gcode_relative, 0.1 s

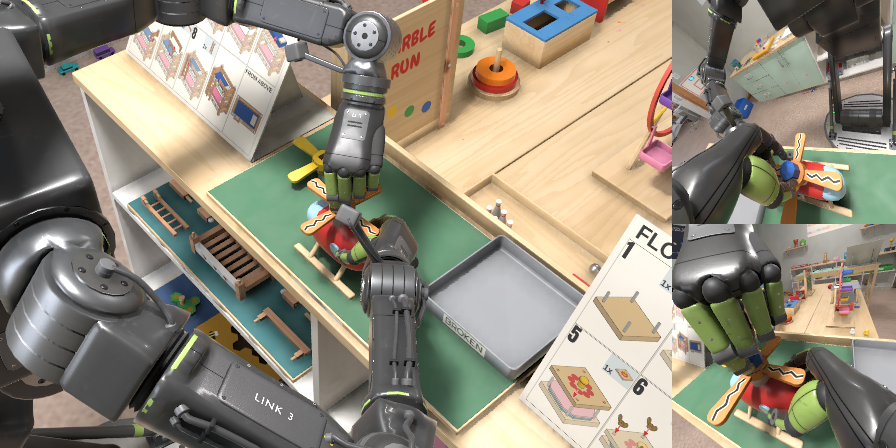R 450 -31 76, -19 71 -68, 96 28 2, 44, tips 16 18 124, 22 78 126, 5 77 126, -12 72 122, -27 73 109. L 442 -1 155, -1 0 -100, 69 72 -1, 18, tips 15 -24 124, 15 -70 125, 7 -43 74, -10 -40 66, -22 -39 59. Base. Camera 17 -716 994, 34 59 -73, 87 -50 0

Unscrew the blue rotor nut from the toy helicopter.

T1 G91 G1 X0.0 Y0.0 Z0.0 A0.0 B0.0 C0.0 S28.8
T2 G91 G1 X0.0 Y0.0 Z0.0 A0.0 B0.0 C0.0 S13.9
T2 M100 (thumb) 0.1 -4.8 0.0
T2 M100 (index) 0.1 3.6 0.1
